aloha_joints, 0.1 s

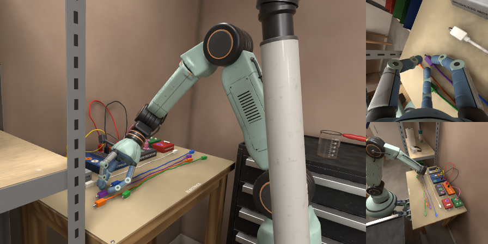R joints 3 12 114 55 61 51, 410 157 30, -1 70 -71, 0 -71 -70, 22, tips 0 -19 147, 17 9 147, -17 10 146. Torso joints 127. Base. Camera -112 595 356, 53 -83 -19, -83 -55 8
[0.047, 0.204, 1.983, 0.952, 1.059, 0.893, 0.16, 0.000, -0.019, 0.147, 0.017, 0.009, 0.147, -0.017, 0.010, 0.146, 0.127, 0.000, 0.000, 0.000]

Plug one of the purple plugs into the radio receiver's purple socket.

[0.039, 0.215, 1.999, 0.972, 1.033, 0.876, 0.15, 0.000, -0.019, 0.146, 0.016, 0.009, 0.147, -0.017, 0.010, 0.146, 0.127, 0.000, 0.000, 0.000]
